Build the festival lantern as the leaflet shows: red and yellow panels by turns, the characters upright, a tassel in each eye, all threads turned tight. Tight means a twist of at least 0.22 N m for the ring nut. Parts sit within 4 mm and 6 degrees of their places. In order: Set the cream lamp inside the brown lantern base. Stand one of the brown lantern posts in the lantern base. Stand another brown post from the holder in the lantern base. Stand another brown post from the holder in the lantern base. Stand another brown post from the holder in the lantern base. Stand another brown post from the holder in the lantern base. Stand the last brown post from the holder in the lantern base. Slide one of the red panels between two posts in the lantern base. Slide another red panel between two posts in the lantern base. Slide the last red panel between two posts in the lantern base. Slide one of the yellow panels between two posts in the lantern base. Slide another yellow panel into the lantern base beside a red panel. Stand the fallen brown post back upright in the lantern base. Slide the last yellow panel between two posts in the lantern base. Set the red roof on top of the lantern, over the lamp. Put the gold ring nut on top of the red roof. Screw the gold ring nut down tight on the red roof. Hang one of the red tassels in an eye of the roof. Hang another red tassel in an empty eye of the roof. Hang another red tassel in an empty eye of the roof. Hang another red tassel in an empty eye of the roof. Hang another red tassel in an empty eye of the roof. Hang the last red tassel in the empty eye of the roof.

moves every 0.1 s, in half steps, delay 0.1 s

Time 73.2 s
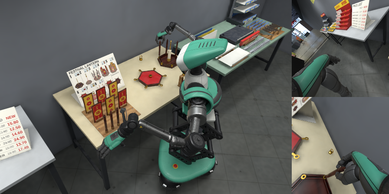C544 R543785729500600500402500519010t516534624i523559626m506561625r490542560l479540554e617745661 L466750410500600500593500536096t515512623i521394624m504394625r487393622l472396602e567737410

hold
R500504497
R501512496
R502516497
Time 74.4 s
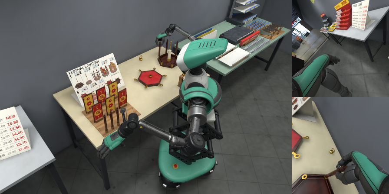C544 R543789728500600500402500519009t515535624i524558625m506561625r490542560l479540554e618747661 L466750410500600500593500536096t515512623i521394624m504394625r487393622l472396602e567737410

R500494500
R500494500
R500494500
hold
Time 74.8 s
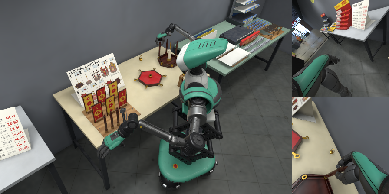C544 R543789728500600500402500519010t515535624i524558625m506561625r490542560l479540554e618747661 L466750410500600500593500536096t515512623i521394624m504394625r487393622l472396602e567737410

hold
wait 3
R502498504
R503498510
R503498510
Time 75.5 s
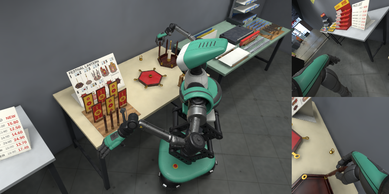C544 R543788729500600500402500519010t515535624i524558625m506561625r490542560l479540554e618747661 L466750410500600500593500536096t515512623i521394624m504394625r487393622l472396602e567737410

hold
hold
hold
hold
hold
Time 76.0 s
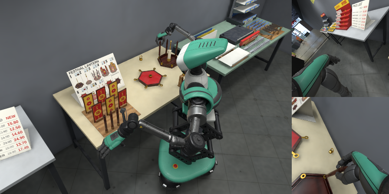C544 R543788730500600500402500519010t515535624i524558625m506561625r490542560l479540554e617746661 L466750410500600500593500536096t515512623i521394624m504394625r487393622l472396602e567737410

hold
R500508500
R500514500
R500512500
R500508500
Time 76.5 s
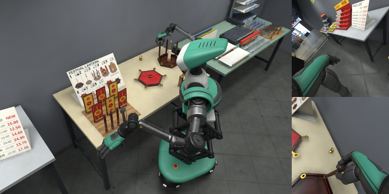C544 R543790730500600500402500519010t515535624i524558625m506561625r490542560l479540554e617747661 L466750410500600500593500536096t515512623i521394624m504394625r487393622l472396602e567737410

hold
hold
hold
R503506500
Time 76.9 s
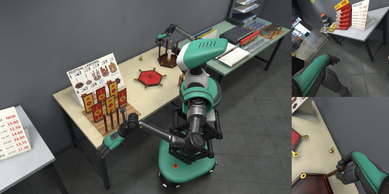C544 R543791730500600500402500519010t515535624i524558625m506561625r490542560l479540554e617747661 L466750410500600500593500536096t515512623i521394624m504394625r487393622l472396602e567737410

R504512501
R504512501
R503508500t499503499i500499500
Rt500501500i500499500m500499500
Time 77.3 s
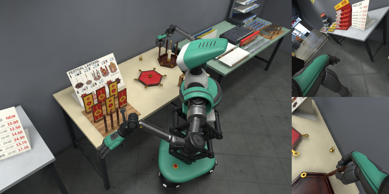C544 R544793730500600500402500519010t515535624i524558625m506561625r490542560l479540554e617747661 L466750410500600500593500536096t515512623i521394624m504394625r487393622l472396602e567737410

Rt500499500i500501500m500501500
R500500500t500499500i500502500m500502500
Rt500498500i500503500m500502500
Rt500497500i500503500m500503500
Rt500494500i500506500m500505500r500500501l500500501
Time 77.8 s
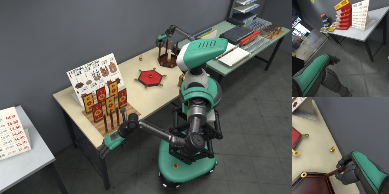C544 R544793730500600500402500519013t515533624i524560625m506563626r490542560l479540554e618747661 L466750410500600500593500536096t515512623i521394624m504394625r487393622l472396602e567737410

Rt500492500i500508500m500506500r500499503l500499502
Rt500494500r500498503l500498503
Rm501502500r500498503
Rr500500502l500500502
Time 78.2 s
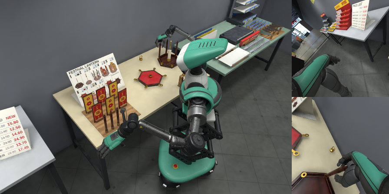C544 R544793730500600500402500519028t515525624i524568625m506569626r490540562l478539556e618747661 L466750410500600500593500536096t515512623i521394624m504394625r487393622l472396602e567737410

Ri500501500r500500502
Rr500500502l501500501
Rr500500502l501500501
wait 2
R500494500
R500466500
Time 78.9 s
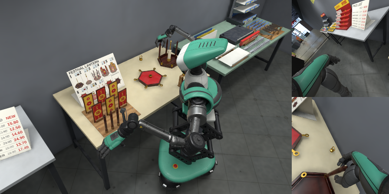C544 R544793730500600500402500519030t515525624i524569625m507569626r490540566l479539559e618747661 L466750410500600500593500536096t515512623i521394624m504394625r487393622l472396602e567737410

R498438496
R488436470
R474452439
R466472414
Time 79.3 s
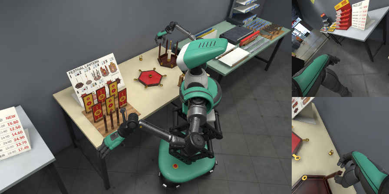C544 R542782726500600500402500519030t515525624i524569625m507569626r490540566l479539559e618746661 L466750410500600500593500536096t515512623i521394624m504394625r487393622l472396602e567737410

R460488402498502499500e535510484
R458496398
R458496398
R458496398
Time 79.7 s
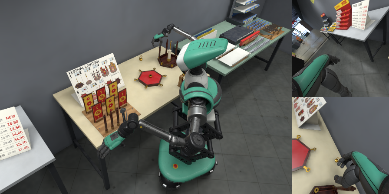C544 R533780706500600500402500521030t515525624i524569625m507569626r490540566l479539559e625747658 L466750410500600500593500536096t515512623i521394624m504394625r487393622l472396602e567737410

R458496398500502500500e508498496
R458496398
R458496398497502500500
R458496398e487496507
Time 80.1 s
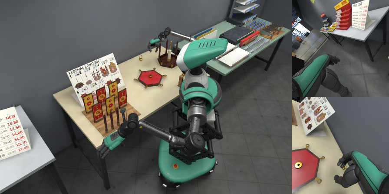C544 R524779684500600501402500522030t515525624i524569625m507569626r490540566l479539559e628746657 L466750410500600500593500536096t515512623i521394624m504394625r487393622l472396602e567737410

R458496398e476496511
R458496398e469492514
R460496399498502499500e464492517
R460498399
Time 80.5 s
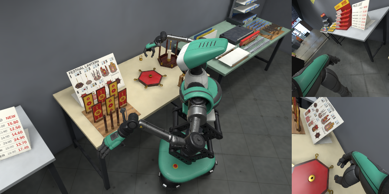C544 R515778663500600500403500522030t515525624i524569625m507569626r490540566l479539559e623744659 L466750410500600500593500536096t515512623i521394624m504394625r487393622l472396602e567737410

R457494400500502500500
R460498399
R460496399500502500500
R460496399
